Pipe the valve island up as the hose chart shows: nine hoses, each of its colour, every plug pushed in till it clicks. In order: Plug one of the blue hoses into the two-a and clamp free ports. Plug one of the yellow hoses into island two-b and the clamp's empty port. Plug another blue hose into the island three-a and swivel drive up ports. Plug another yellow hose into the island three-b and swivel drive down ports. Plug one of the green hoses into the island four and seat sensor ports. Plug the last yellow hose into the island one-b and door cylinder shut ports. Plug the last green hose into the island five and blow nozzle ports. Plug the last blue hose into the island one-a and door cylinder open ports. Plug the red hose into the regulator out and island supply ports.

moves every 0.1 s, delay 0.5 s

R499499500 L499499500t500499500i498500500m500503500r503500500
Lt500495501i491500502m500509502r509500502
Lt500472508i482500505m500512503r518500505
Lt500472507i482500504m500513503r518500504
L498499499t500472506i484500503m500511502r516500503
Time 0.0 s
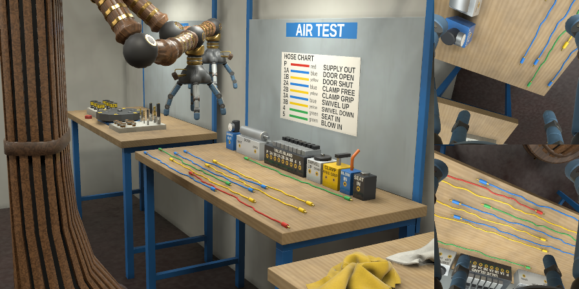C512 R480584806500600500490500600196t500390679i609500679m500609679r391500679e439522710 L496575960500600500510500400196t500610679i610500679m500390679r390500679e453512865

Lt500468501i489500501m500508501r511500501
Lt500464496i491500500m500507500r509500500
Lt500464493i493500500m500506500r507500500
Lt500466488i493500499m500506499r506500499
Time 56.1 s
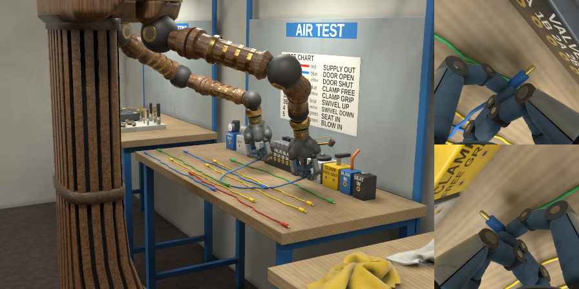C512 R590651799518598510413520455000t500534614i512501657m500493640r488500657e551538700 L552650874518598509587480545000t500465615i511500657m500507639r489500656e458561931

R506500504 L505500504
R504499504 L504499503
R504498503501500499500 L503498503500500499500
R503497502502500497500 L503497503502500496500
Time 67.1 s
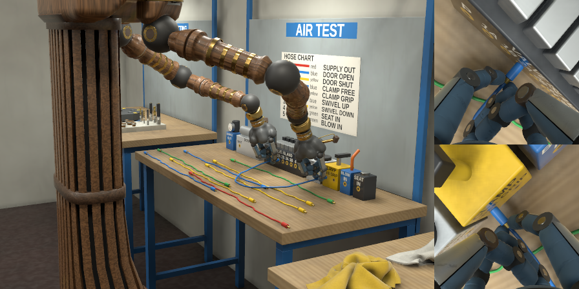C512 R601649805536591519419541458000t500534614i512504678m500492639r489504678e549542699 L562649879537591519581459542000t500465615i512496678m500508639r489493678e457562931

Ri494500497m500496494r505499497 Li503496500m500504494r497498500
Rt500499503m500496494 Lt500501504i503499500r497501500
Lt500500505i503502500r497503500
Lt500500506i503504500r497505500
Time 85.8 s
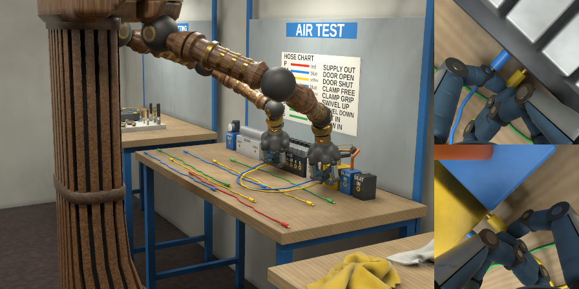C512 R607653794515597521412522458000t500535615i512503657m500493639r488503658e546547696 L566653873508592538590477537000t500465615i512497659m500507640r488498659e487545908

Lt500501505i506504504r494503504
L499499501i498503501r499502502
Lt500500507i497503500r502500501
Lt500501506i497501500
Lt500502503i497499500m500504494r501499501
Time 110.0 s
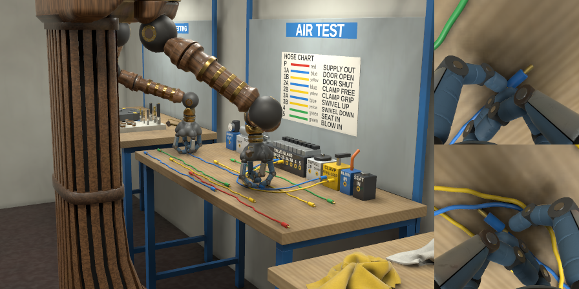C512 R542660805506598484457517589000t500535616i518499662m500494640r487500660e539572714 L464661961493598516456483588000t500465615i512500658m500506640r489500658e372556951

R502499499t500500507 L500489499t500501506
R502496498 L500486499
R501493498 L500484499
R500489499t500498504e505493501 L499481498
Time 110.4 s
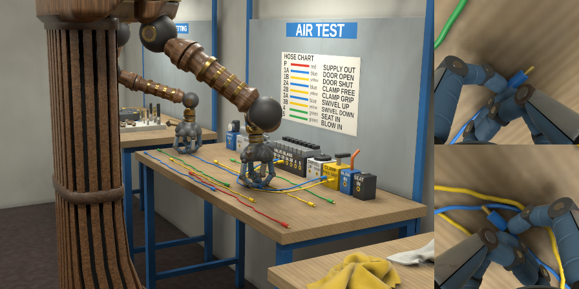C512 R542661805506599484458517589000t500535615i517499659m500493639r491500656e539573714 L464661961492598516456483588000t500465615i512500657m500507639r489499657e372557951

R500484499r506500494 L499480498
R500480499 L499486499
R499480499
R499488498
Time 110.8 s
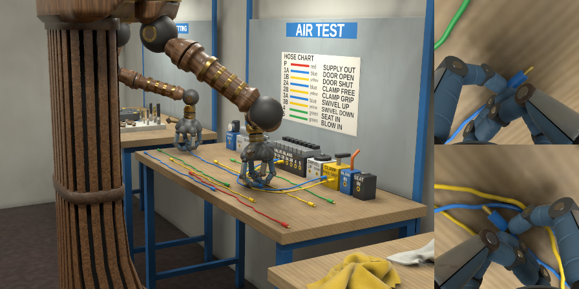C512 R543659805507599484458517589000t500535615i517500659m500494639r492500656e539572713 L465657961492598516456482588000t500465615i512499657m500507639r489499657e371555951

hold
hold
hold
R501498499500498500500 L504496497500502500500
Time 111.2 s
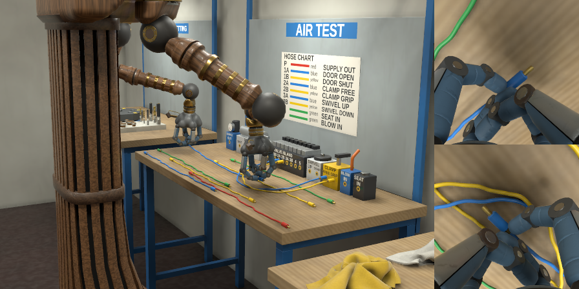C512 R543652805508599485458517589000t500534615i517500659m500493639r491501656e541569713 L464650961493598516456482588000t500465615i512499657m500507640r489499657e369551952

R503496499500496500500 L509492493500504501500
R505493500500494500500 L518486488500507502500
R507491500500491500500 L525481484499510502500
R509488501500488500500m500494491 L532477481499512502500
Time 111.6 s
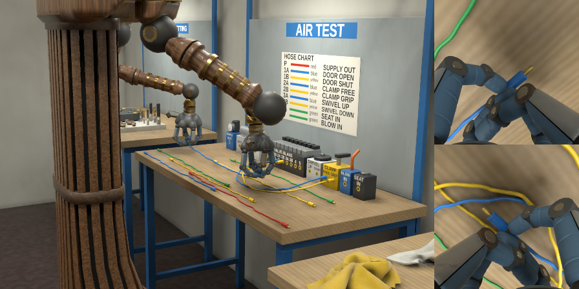C512 R543650805508598485458517589000t500534615i517500659m500493639r491501656e542568712 L464650961492598516456482588000t500465615i512499657m500507639r489499657e370551953

R510486501500486500500t500500505 L535475478500513503500
R511485501500485500500t500500506 L537475476500514503500
R511485501500485500500t500500507 L536477474499515503500e545485508
R511485501500485500500 L535482470500515503500
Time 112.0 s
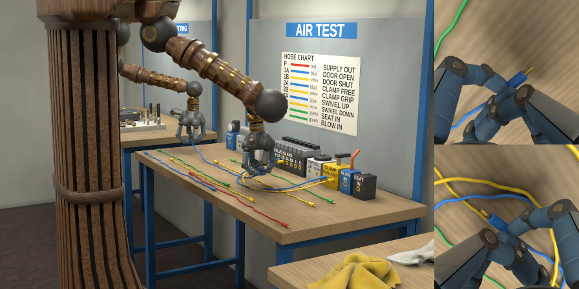C512 R545648805509598485451518586000t500534615i514500657m500493639r491500656e543566713 L470646957492598516463482591000t500465615i512499657m500507640r489499657e374550954

R511485501500484499500 L534488465500514503500
R511485501500484499500 L533494460500514502500
R511485501500485500500 L533497458501514502500
R513487499500485500500 L533499456501514502500
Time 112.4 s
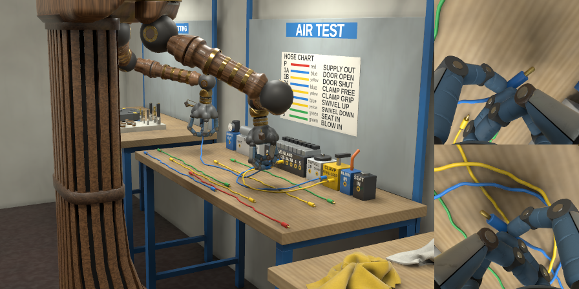C512 R550642806512598487434518573000t500535615i514500657m500493639r491500656e547559712 L486636948491598517484481597000t500465615i512499657m500507639r489499657e390545958

R514490498500485500500 L532500456501514502500e555500487
R515494496500485500500 L532500456501514502500
R517496494500485500500 L532500457501514502500
R518498492501485499500 L531500457501514502500
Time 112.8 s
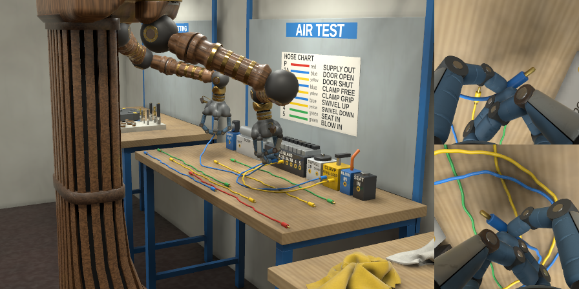C512 R555636807516598490419519555000t500535615i514500657m500494639r491500656e551551712 L501632932491598520507481598000t500465615i512500657m500507640r489499657e410542959

R518500491501485499500 L531500457502514502500
R518501491500485500500 L531500456501515502500e551497473
R518500492500485500500 L532500456501515502500
R517501493500485499500 L532499458501514502500
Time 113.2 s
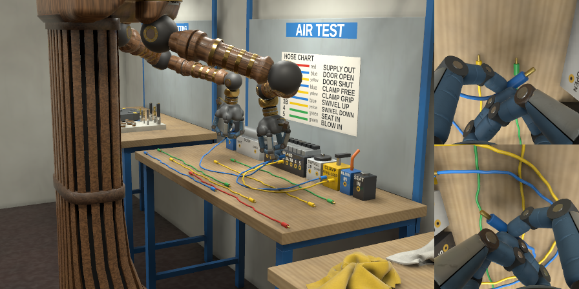C512 R562633806518598493408519534000t500535615i514500657m500493639r491500656e553543710 L515632912492597523528480594000t500465615i512500657m500507639r489499657e433542953

R516502493500484499500e501487495 L531500458501514502500
R513503495501484499500 L529503460501514502500
R510506497501485500500 L527506464501514502500
R508508498500485500500 L523512470502514501500
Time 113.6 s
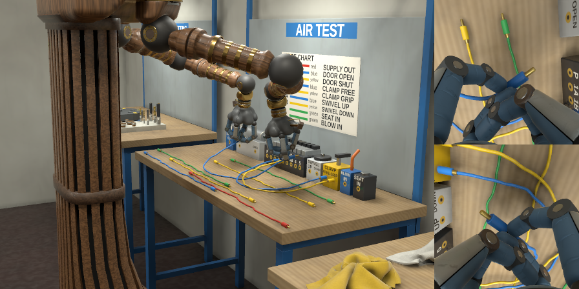C512 R571633803519598497403519512000t500535615i514500657m500494639r491500656e553538704 L529632893493596527549479585000t500465615i512500657m500507640r489499657e455542943

R507509499500485499500 L520517476502515500500
R506510500501485499500 L517521481502515500500
R505510501501485500500 L516522483502514500500e517504475
R504508500500487500500 L513521485502513500500
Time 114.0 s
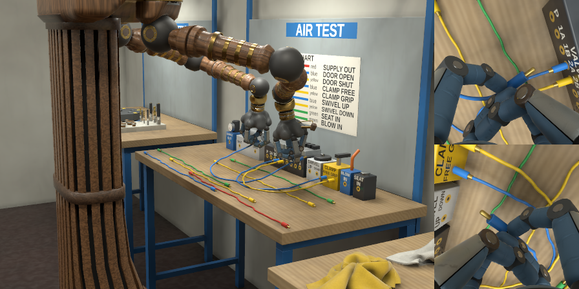C512 R578635800520598502403520488000t500535615i514500657m500493639r491500656e552532701 L543634875495595530567481572000t500465615i512499657m500507639r489499657e473541928

R503506500500489499500 L511518487501511500500
R502504500500492499500 L507513491501508500500
R501502500500496500500 L504508496501505500500
R499500500500498500500
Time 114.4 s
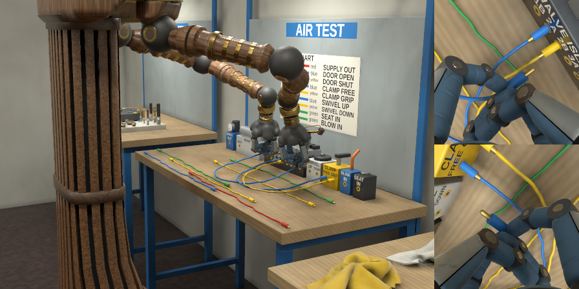C512 R581640800519598507408520466000t500535615i514500657m500493639r491500656e552531700 L553642864500594534582480554000t500465615i512499657m500507639r489499657e484543914

L499500500
hold
hold
hold
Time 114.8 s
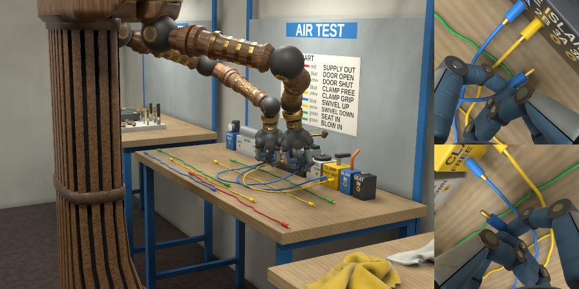C512 R583643800518598510414520453000t500535615i514500657m500493639r491500656e552531700 L558649859504593537589480541000t500465615i512499657m500507640r489499657e489545906

hold
R499499502 L498499501
R498499502 L498499502
hold
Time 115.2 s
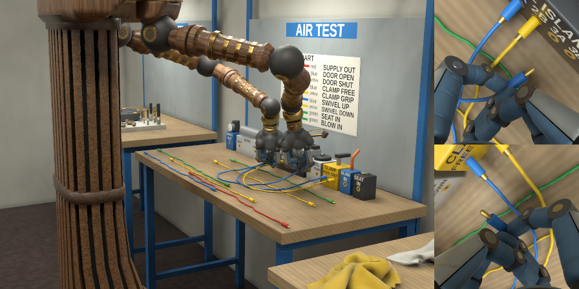C512 R583643800518598510415520452000t500535615i514500657m500493639r491500656e552531699 L558650859504593536589480540000t500465615i512499657m500507639r489499657e489546905

hold
hold
L502501502499500501500t500501505m500504494
L505503505499499502500
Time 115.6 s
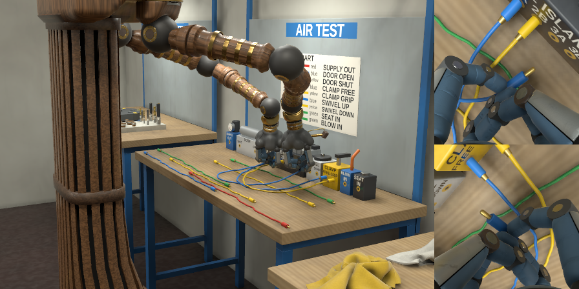C512 R583643800518598510415520452000t500535615i514500657m500494639r491500656e552531700 L558650859504593536589480540000t500465615i512499657m500507640r489499657e489546905

L509505507498497503500t500501506r508499493
L511506509498497504500
L511506509498497504500t500501503r507500495
L511505508498497503500m500504494
L509503506498498501500
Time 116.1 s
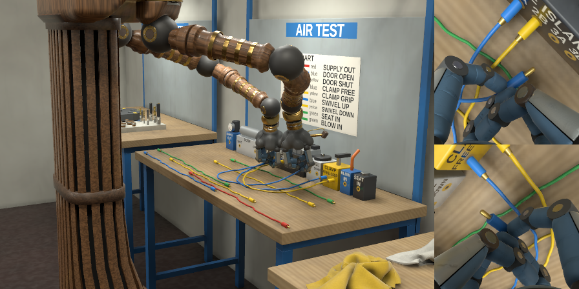C512 R583643800518598510415520452000t500535615i514500657m500493639r491500656e552531700 L558650859504593536590481540000t500465615i512499657m500507639r489499657e489546905

L506501504499499500500
L504499504
L504498503501500498500
L503497502502501496500
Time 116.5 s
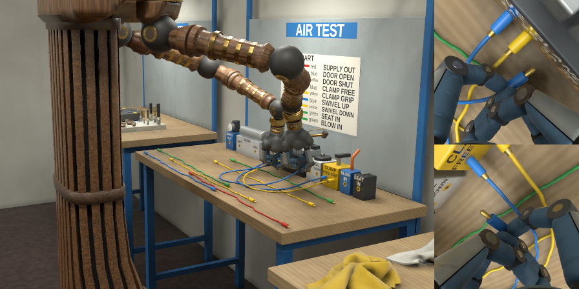C512 R583643800518598510415520452000t500535615i514500657m500494639r491500656e552531700 L563653863496594533589488545000t500465615i512499657m500506640r489499657e490548901

L502496501503502494500
L503496502504503494500
L503497503503502495500e503494499
L504498503502501496500
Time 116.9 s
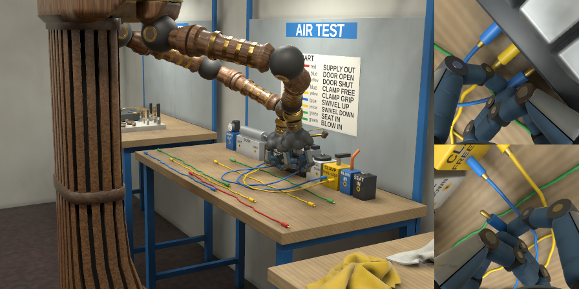C512 R583643800518598510415520452000t500535615i514500657m500493639r491500656e552531700 L567654865494595532588490547000t500466615i512500658m500507639r489499657e491549898

L504498503502501497500
R499499501
L500498501t500501504i496501497
L499498501500500499500t500501505
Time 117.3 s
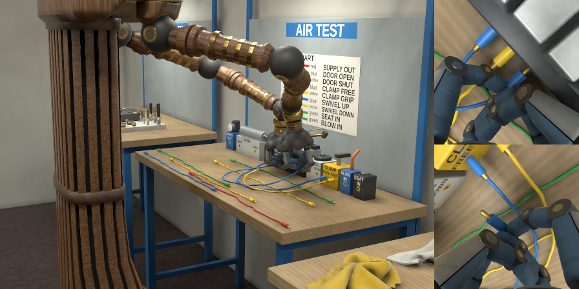C512 R583643800518598510415520452000t500535615i514500657m500494639r491500656e552531700 L569653865501593536588482544000t500466615i513498658m500507640r489497657e491548900

L497498500t500500506
Lt500500507r504502497
Lm500504494r504501497
hold
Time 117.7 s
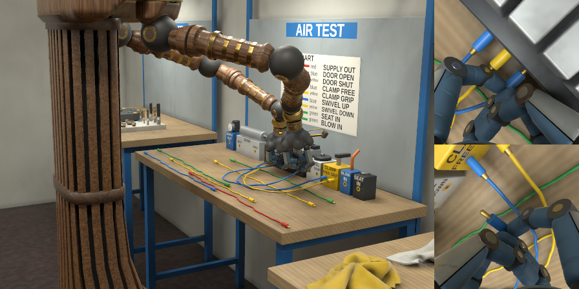C512 R583643800518598510415520452000t500535615i514500657m500493639r491500656e552531700 L570653866506592538588478542000t500466615i513497658m500507640r489496657e491546900

hold
Lt500502502i505500503m500504494r494500504
Li506501504r494501504
Lt500502503i504502503r494504504
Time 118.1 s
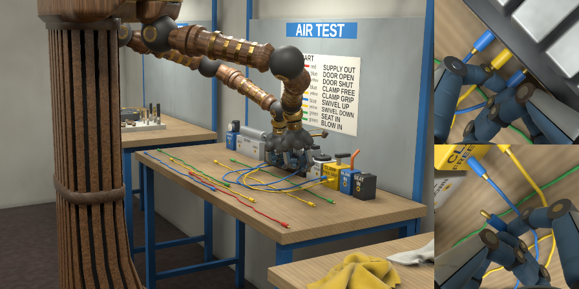C512 R583643800518598510415520452000t500535615i514500657m500493639r491500656e552531700 L570653866506592538588477542000t500465615i513498658m500507639r489497658e491546901

Lt500501504i497502500r499503502
Lt500500505i497501500r503501500
Lt500500506i497500500m500504494r503500500
Lt500500506i497500500r503500500
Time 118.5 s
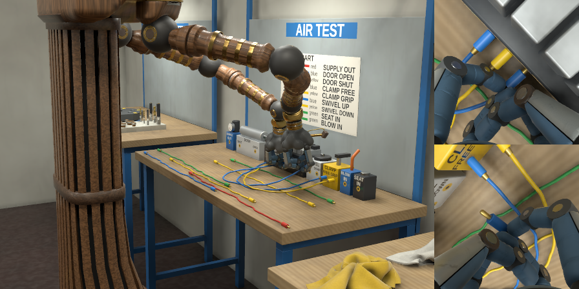C512 R583643800518598510415520452000t500535615i514500657m500493639r491500656e552531700 L570653866506592538588477542000t500465615i515498659m500506640r487497659e491546901

Li497500500r503500500
Lt500502503i497500500m500504494r503500500
Li497500500r503500500
Lr503500500
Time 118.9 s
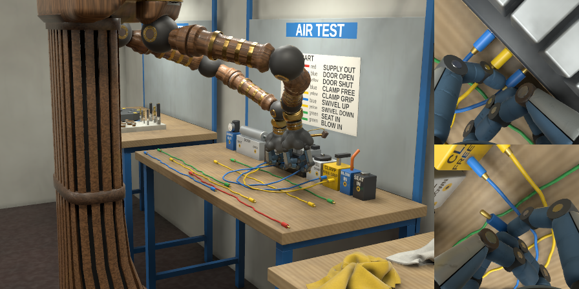C512 R583643800518598510415520452000t500535615i514500657m500493639r491500656e552531700 L570653866506592538588477542000t500465615i515500662m500507639r485500662e491546901

Li497500500
Lt500500507i493500500m500508489r506500500
L498499500501501499500r507500500
L498498500501502498500i493500500r507500500
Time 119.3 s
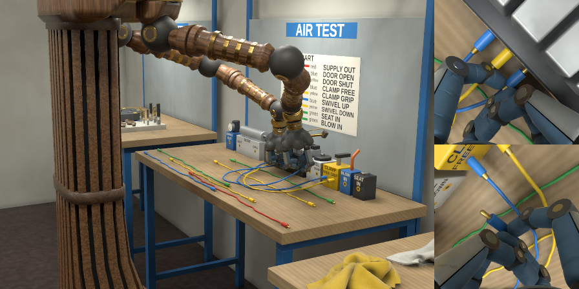C512 R583643800518598510415520452000t500535615i514500657m500493639r491500656e552531700 L570653866506592538588477542000t500466615i514500663m500506640r487500663e491546901

L497498499502502497500i492500500m500508489r507500500
L496497499502503496500r504500501
L496496499502503495500t500500505i492500500r500501503
L496496499503503495500
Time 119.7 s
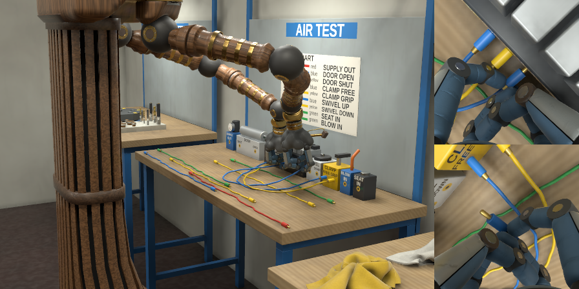C512 R583643800518598510415520452000t500535615i514500657m500493639r491500656e552531700 L570653866506592538588477542000t500466615i513500665m500507639r488500665e491546901

L496496498503503495500
L496496498503504495500
L497497498502503496500t500500506i514499508r487499507
L497497499501502497500i516498508r484497507
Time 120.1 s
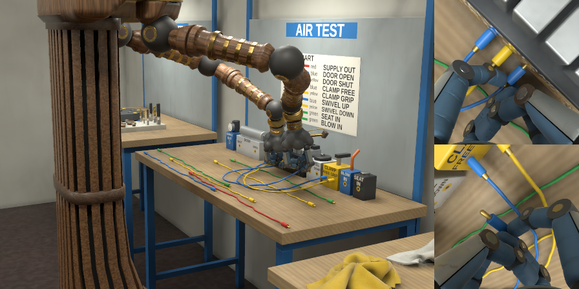C512 R583643800518598510415520452000t500535615i514500657m500493639r491500656e552531700 L569651865513591540588471538000t500466615i512500670m500507640r488500670e491545902

L498497500t500500507i516498508r485498507
Li506500504r497500502
Li499501501r504501500
Lt500501505i497501500m500508489r506501499
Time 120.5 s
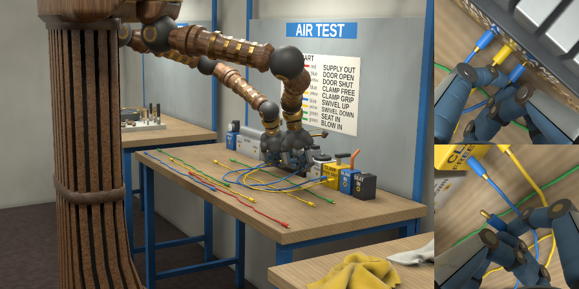C512 R583643800518598510415520452000t500535615i514500657m500493639r491500656e552531700 L568650864522588543587463532000t500465615i509500671m500507639r485501673e490544905

Li497501500
Lr503501500
Li491501499r507501500
Lt500500507i491500498m500508489r507500500
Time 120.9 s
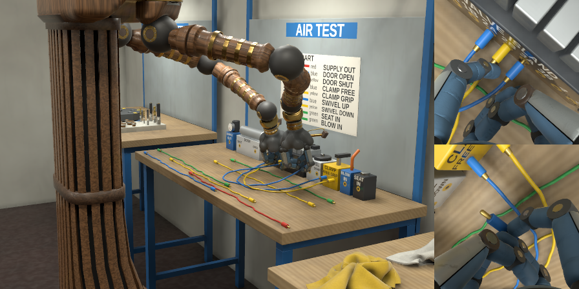C512 R583643800518598510415520452000t500535615i514500657m500493639r491500656e552531700 L568649864524587543587461530000t500465615i524499679m500507640r472499680e489543905

Li490500497r509500499
Li488500495m500508489r511500496
Li488500495r512500495
Li488500494r513500494
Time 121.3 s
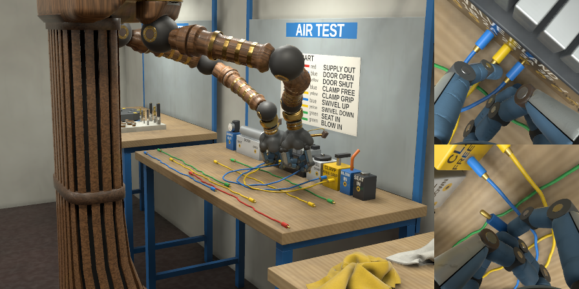C512 R583643800518598510415520452000t500535615i514500657m500493639r491500656e552531700 L568649864524587543587461531000t500465615i520500679m500507639r477500679e489543905

Lt500501505i486501491m500508488r514500493
Li485501490
hold
hold
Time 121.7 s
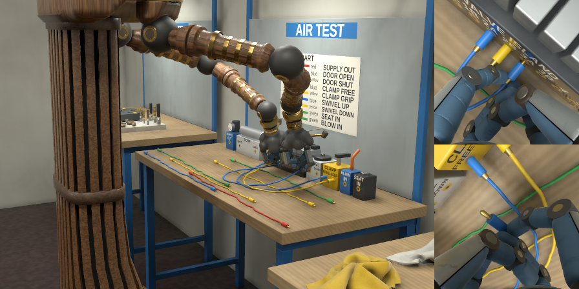C512 R583643800518598510415520452000t500535615i514500657m500493639r491500656e552531700 L568649864524587543587461531000t500465615i510500677m500507639r486500678e489543905

Lt500500506
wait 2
L500499501
L502498502
L504497503
L506497504
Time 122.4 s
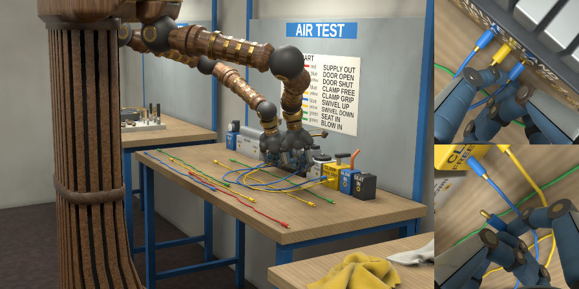C512 R583643800518598510415520452000t500535615i514500657m500493639r491500656e552531700 L568649864524587543587461530000t500465615i510500677m500508639r487500679e489543905

L507497505
L509497506
L510497507501500499500
L510497507
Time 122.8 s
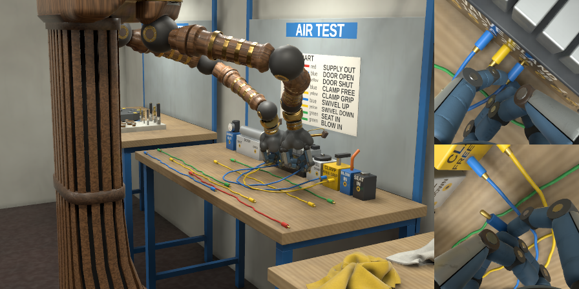C512 R583643800518598510415520452000t500535615i514500657m500493639r491500656e552531700 L569649864523587543587461530000t500465615i510498677m500507640r487498679e490543905

L511497508t500501507i486511492
L512497509i485512491
L512497509i485512490
L509498507t500501505
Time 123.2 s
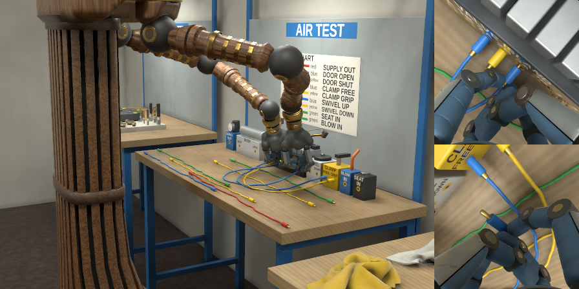C512 R583643800518598510415521452000t500535615i514500657m500493639r491500656e552531700 L570648865523587543587462531000t500465615i510493677m500507639r487492678e490543905

L509498507i485512491
L508498507
hold
hold
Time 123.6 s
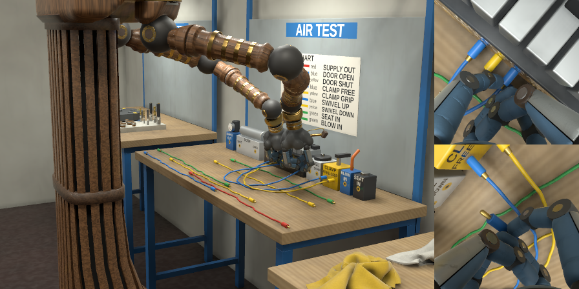C512 R583643800518598510415521452000t500535615i514500657m500493640r491500656e552531700 L573648866522587543588462530000t500465615i510489676m500507640r487489678e491543904

L504499505i494506498m500504494
L500499503i496503499r508508497
L495501500t500500506
L490502497
L488502496t500501503i495501497m500504494r508505496
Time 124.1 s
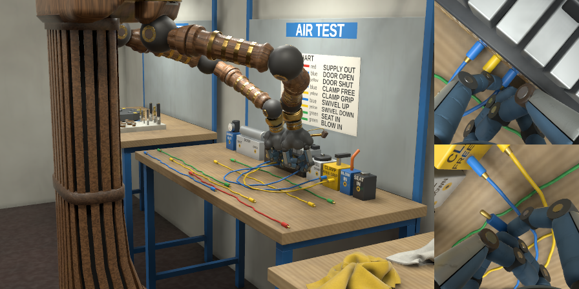C512 R583643800518598510415521452000t500535615i514500657m500493639r491500656e552531700 L573648866522587543588463530000t500466615i510487676m500508639r487487678e491543903

L488502496i494497496r508501495
hold
L495500498i495497496r507499495
Lt500501504i495497497r508501496
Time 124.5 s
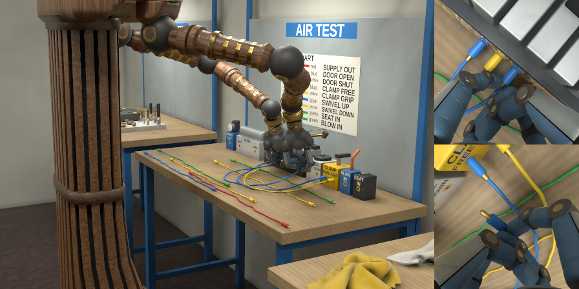C512 R583643800518598510415520452000t500535615i514500657m501493640r491500656e552531700 L572648866523587544587462530000t500465615i511490677m500507640r487491678e490543904

Lt500500505r507503496
Lt500500505i503505500r497500500
Lt500500506i503505500m500504494r497499500
Li503505500r497497500
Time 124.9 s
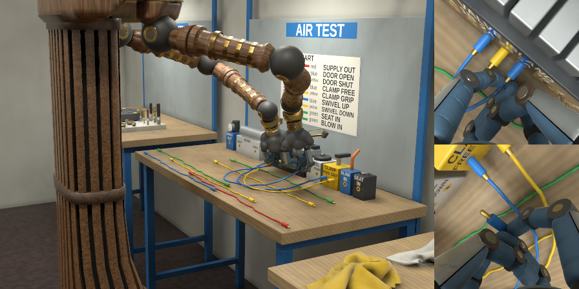C512 R583643801518598510415520452000t500535615i514500657m500493639r491500656e552531700 L569649865524587544587461530000t500466615i511493677m500507639r488497678e490544905

Lt500501503i503503500m500504494r497499500
Li503501500r497501500
Li503500500r497503500
Li503500500r497502500
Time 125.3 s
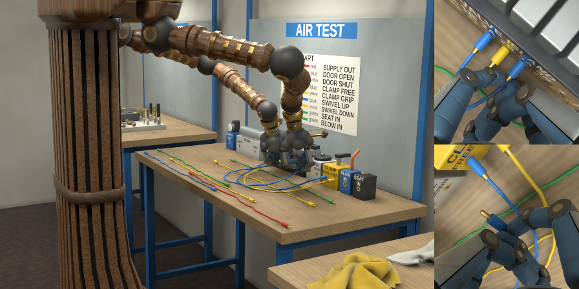C512 R583643800518598510415520452000t500535615i514500657m501493640r491500656e552531700 L569649864524587544587461530000t500466615i512496677m500507640r487499678e489544905

Lt500501504i503500500r497502500
Lt500500505i503500500r497501500
Lt500500506i503500500m500504494r497501500
Lt500500507i503500500r497500500
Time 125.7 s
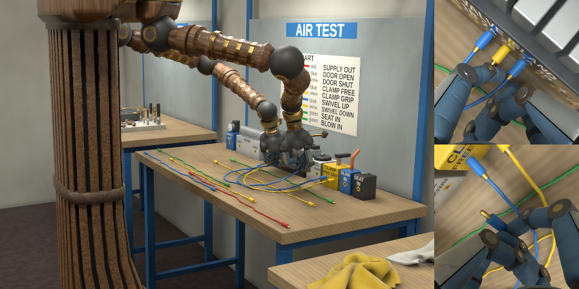C512 R583643800518598510415520452000t500535615i514500657m501493639r491500656e552531700 L568649864524587544587461530000t500466615i516500677m500507639r484498678e489544905

Lt500501506i503500500r497500500
Lt500502503i503500500m500504494r497500500
L498498500t500501504i505500500m500506492r495500500
R498498500 L498495499t500501504i505500500m500506491r495500500e503495498
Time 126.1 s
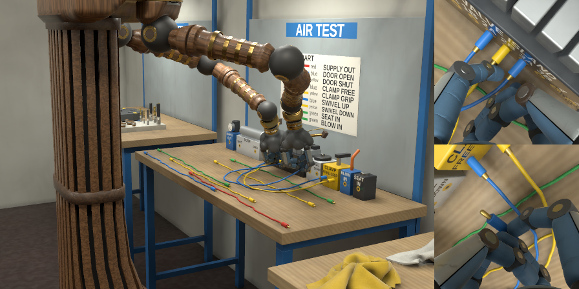C512 R583643800518598510415520452000t500535615i514500657m501493639r491500656e552531700 L569649864524587544587461530000t500465615i519500677m500507639r480500678e489544905

R497496500 L498492497i505500500r495500500
R496495501 L496486495500499500500t500501505i505500499r495500499
R495494501 L493481493499498500500t500500506i505500499r495500499
R494491502 L489479494499496500500t500500507i506500500r495500499
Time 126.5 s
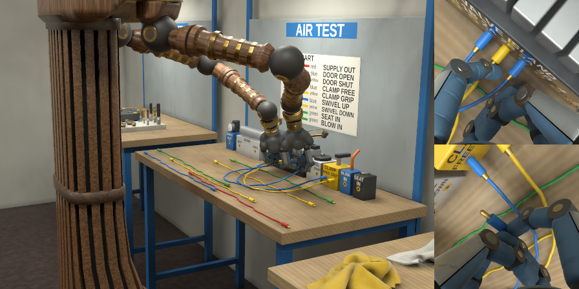C512 R583643800518598510415520452000t500535615i514500657m501493639r491500656e552531700 L569649864524587544587461530000t500466615i522500677m500507640r477500677e489544905

R493489502 L483479496498492501500i508500501m500505491r493500500
R491489503 L477480498497488501500i509500502r492500501
R491490505t500498504m499494492 L472482501497485500500t500501504i509500502m500506492r491500502
R491490508 L469486504496484500500i509500502r491500502
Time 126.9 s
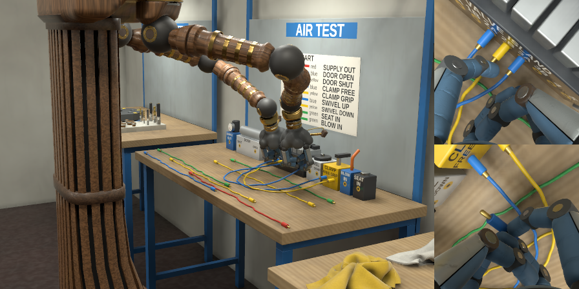C512 R582642801518598510415520452000t500535615i514500657m501493639r491500656e552530699 L568644862523587544587461531000t500466615i528500676m500507639r471500677e490541905

R491490510 L469488507496483500500i509500501r491500501
R491491512t500499505m500495491 L470491511496482500500i508500501r492500501e487505515
R492493514t500500506m500495491 L471495514496483500500t500501506i508500501m500506492r492500501e485505517
R493495515t500500507 L472500519496483500500i508500500m500506491r491500500
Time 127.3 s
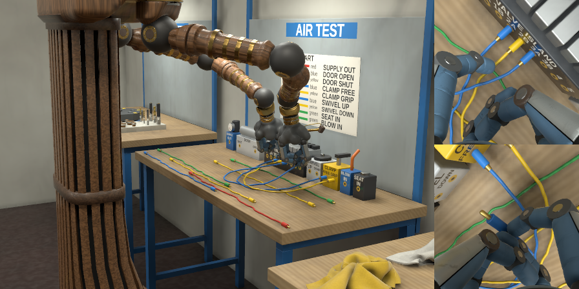C512 R580637801518598510415521452000t500535615i514500657m501493640r491500656e552528699 L559636861517588543582463544000t500465615i537500677m500507640r463500677e489539909

R494498516 L473502523497482499500t500500507i508500500r492500500
R496501516 L473502524497483498500i508500500r492500500
R496504516 L473503523497483498500i509500500r491500500
R497506515 L473503524497483498500t500501504i509500500m500506491r491500500
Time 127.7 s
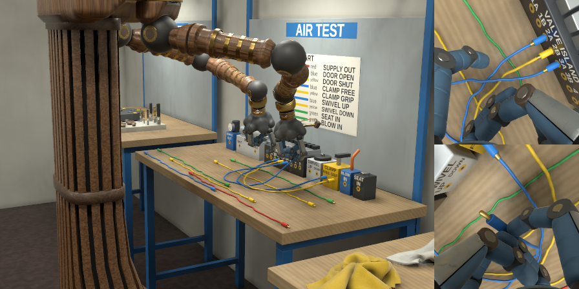C512 R576634806518598510415521452000t500535614i514500657m501493639r491500656e554527702 L546631864508591541567465566000t500465615i547500679m500507639r453500678e483540917

R498507513 L474503524496483498500i507500500m500506491r493500500
R499508511 L473503524496483498500e469508519
R500510509 L473503524497483499500
R500511507 L474503523497484499500t500501505
